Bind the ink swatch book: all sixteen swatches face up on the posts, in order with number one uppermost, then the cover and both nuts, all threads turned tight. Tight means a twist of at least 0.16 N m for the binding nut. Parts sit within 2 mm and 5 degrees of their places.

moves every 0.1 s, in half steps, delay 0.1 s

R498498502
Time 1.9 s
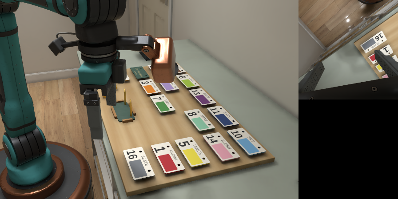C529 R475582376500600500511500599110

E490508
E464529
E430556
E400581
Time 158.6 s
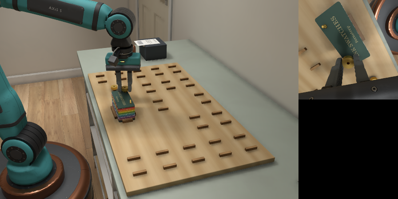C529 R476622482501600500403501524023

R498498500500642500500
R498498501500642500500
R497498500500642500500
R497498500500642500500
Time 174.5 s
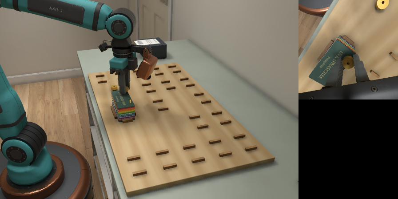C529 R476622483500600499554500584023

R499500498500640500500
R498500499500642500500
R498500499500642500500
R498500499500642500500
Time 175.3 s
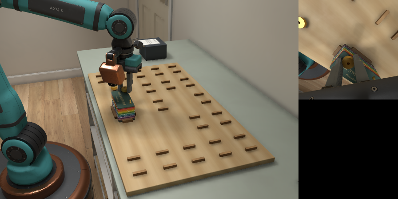C529 R476622483499600500585500447023

R497500500500640500500
R497500500500636500500
R497500501502602501500
R497500501500560500500
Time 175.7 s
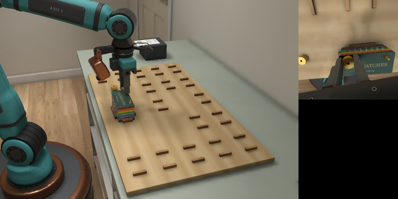C529 R476622482500600500532500405023

hold
hold
hold
hold
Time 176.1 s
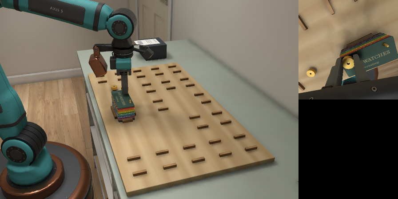C529 R476622482500600500507500400023

R498500500500500500510
R498500500500500500508
hold
hold
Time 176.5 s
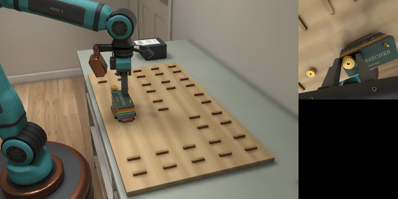C529 R476622482499600500506500400031

R498498500502478500500
R498498500502438500500
R498498500500398500500
R498496502500372500500
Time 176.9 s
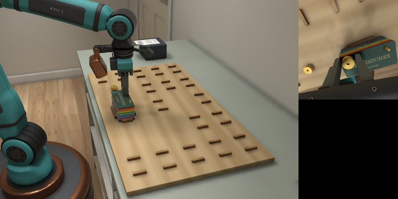C529 R476622482499600501531501405031

R497496501500362500500
R497496501500360500500
R498498499501360498500
R497498500500360497500
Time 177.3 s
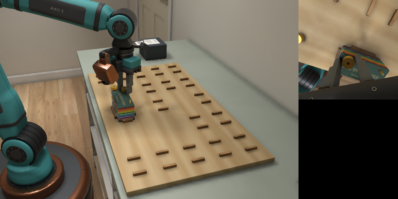C529 R476622483499600500589501454031

R498498501499360498500
R498498501499358498500
R500498500500358500500
R498498500500358500500
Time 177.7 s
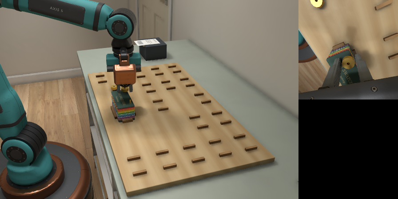C529 R476622483500600499595501530031

R498496499500360500500
R497496501500360500500
R498496499500360500500
R500498500500360500500
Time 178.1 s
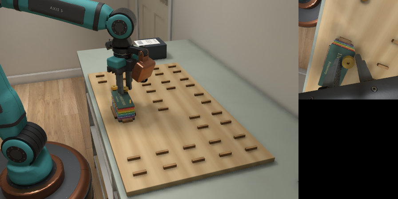C529 R476622483500600499546501589031

R500498500502360499500
R498498501502360499500
R498498500502358500500
R498498500500358500500
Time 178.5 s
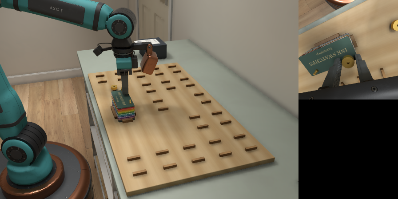C529 R476622483500600500480501598031

R498498499500378500500
R497498501500420500500
hold
hold
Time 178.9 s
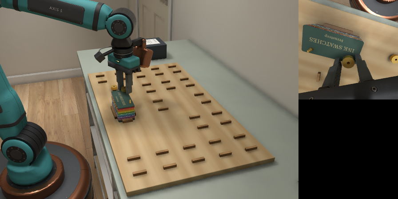C529 R476622483500600500425501567031

R499498501500498500480
hold
hold
hold
R499498498502520499500
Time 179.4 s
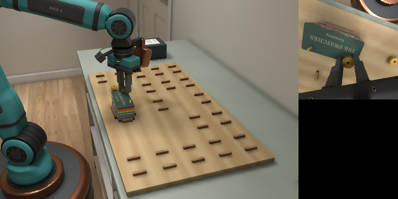C529 R476622483500600500425500566023

R499498498502564499500
R499498499500606500500
R497498500500634500500
R497498501500644500500
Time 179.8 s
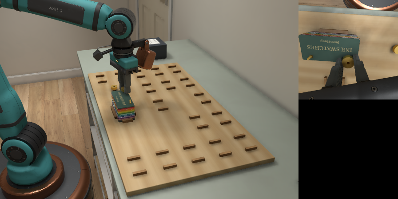C529 R476622482500600500461500592023

R497498501500648500500
R498498500500648500500
R498498500500648500500
R498498500498648500500
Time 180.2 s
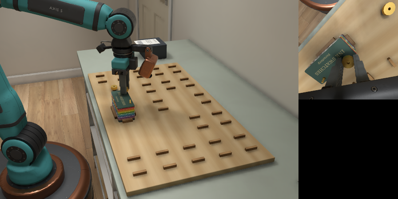C529 R476622482500600500541500591023

R498498501498648501500
R498498501500642500500
R497498500500628500500
R497498501500610500500
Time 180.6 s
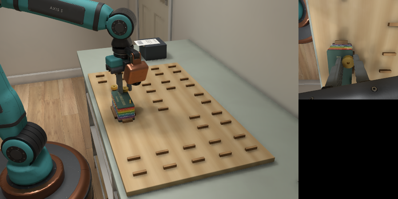C529 R476622482500600500594500534023

R497498501500594500500
R498498500500580500500
R498498500500566500500
R498498500500550502500
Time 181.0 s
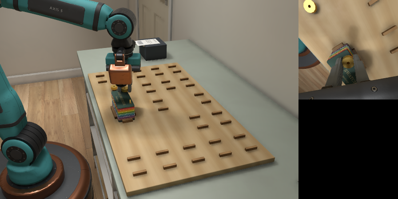C529 R476622482500600500600500491023

R498498500500532502500
hold
R498498500500506500500
hold
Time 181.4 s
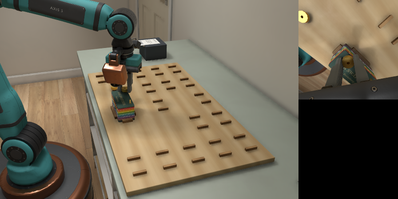C529 R476622482499600500597501474023

hold
R498498501500502500513
hold
hold
hold
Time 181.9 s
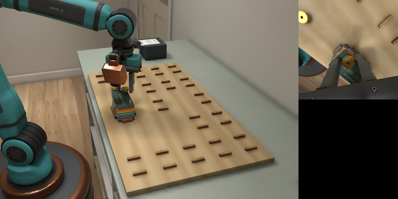C529 R476622483499600500596501473036

hold
R498494501
R498488501499498498500
R497480503499482498500
R494474510499462498500
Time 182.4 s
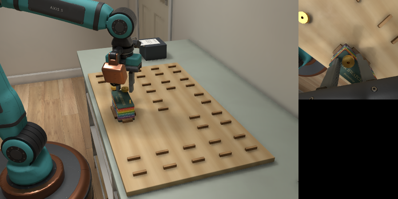C529 R476621483500600500597500475036

R489474523500430500500
R483480538500404500500
R475490555500386500500
R469498567500380500500
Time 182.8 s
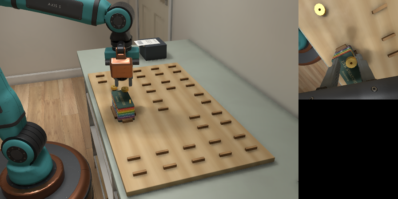C529 R474618486500600500599500512036

R466508575500378500500
R465514577502376501500
R465526577503376499500
R467532574503376500500
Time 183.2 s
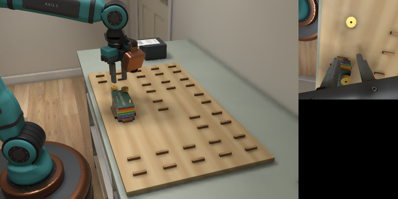C529 R469619498500600499569501572036

R468538566502376499500
R473538558500376500500
R478536548502376499500
R481530537502378500500
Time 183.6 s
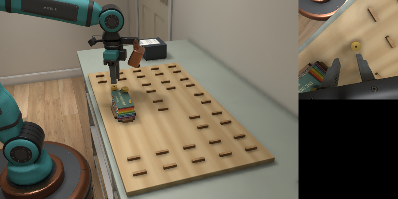C529 R465625509500600499507501600036

R485522526502394500500
R490514518502416500500
R494508511500446500500
hold
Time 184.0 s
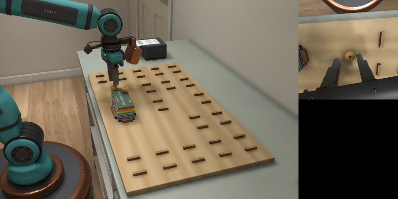C529 R463629513500600500451500587036

R497500501500490500500
hold
hold
hold
R499508502
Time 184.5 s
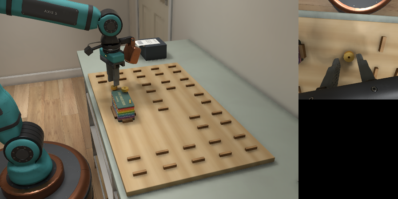C529 R463629513500600500445500583036

R499518502
R499528502
R499532502
R499526502
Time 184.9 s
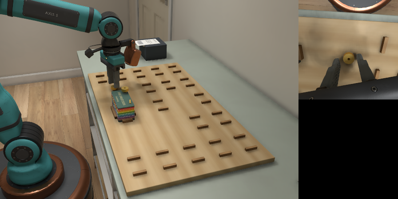C529 R463633514500600500445500583036

R497518501
R497508501
hold
hold
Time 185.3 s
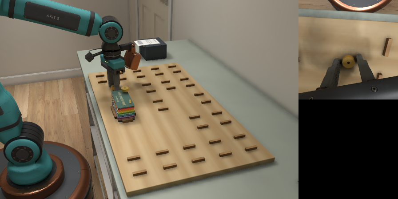C529 R463636514500600500445500583036

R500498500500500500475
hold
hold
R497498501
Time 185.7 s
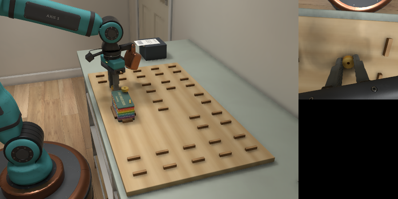C529 R463636514500600500445500583023

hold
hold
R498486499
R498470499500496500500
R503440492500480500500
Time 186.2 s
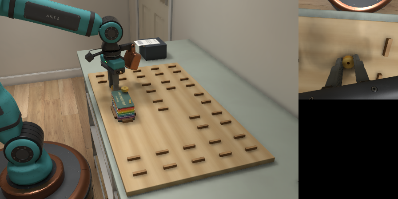C529 R463636514500600500445500583023

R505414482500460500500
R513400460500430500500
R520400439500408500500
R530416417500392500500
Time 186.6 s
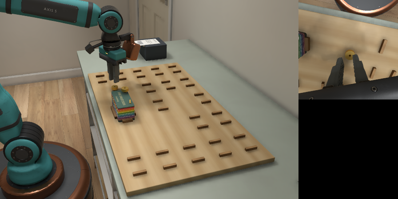C529 R464622510500600500426500567011

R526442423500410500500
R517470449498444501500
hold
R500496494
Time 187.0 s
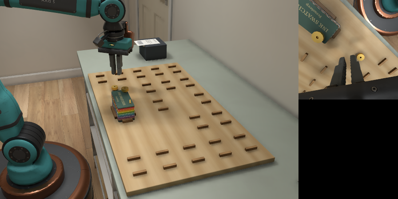C529 R468613500500600501404500528011

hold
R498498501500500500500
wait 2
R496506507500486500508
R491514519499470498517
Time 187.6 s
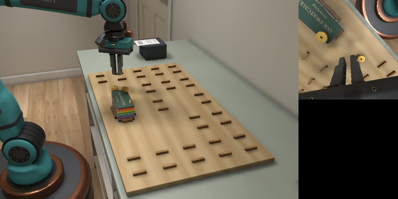C529 R468613499500600500404500526011

R485534539499444498500
R479550556500426498508
R476564564500414500500
R477564563500412500500
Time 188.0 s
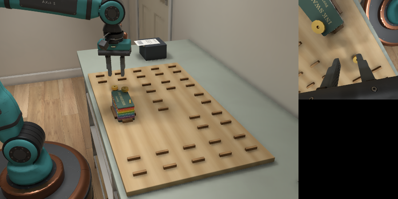C529 R467618504500600500400500502036

R481554548502424500500
R486538534502440500500
R492522516502462501500
hold
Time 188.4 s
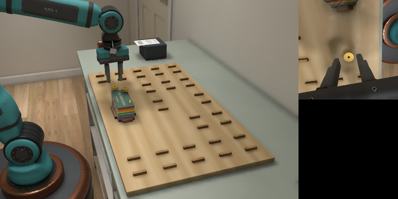C529 R464627512500600500409500459036

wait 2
R497498501
hold
R497504501
R497514501
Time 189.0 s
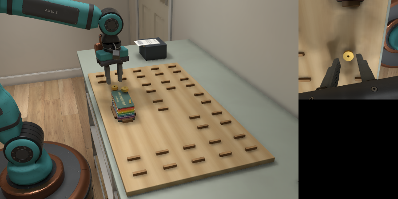C529 R463628514500600500413500451036

R497526501
R497536501500502500500
R497534501
R498526499
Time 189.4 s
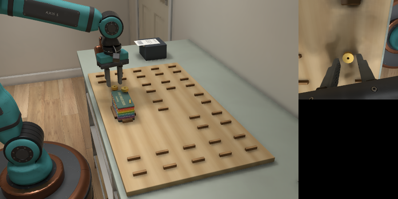C529 R463633514500600500412500452036

R498514499
hold
hold
hold
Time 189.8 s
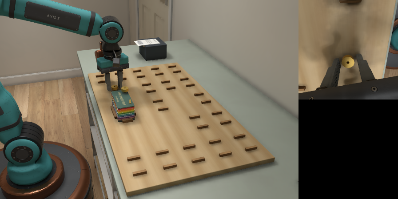C529 R463636514500600500412500452036

R497498501500500500475
hold
hold
hold
